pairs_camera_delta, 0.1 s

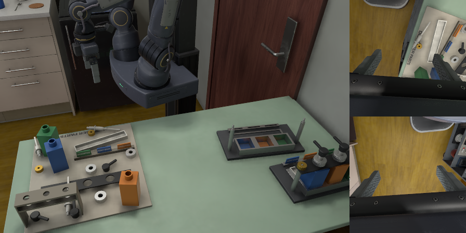R -465 -518 1408, -1 78 62, 47 55 -69, 110. L -293 -158 1065, 0 78 62, 47 55 -69, 100. Base. Camera 775, 1 -78 -62

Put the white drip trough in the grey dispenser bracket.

R: position x=+0 y=+0 z=+0 | L: position x=+6 y=+55 z=-2 rotation rx=-0.2 ry=+0.4 rz=+0.3 grip=-33 | base forward=+0 left=+0 turn_left=+0.0
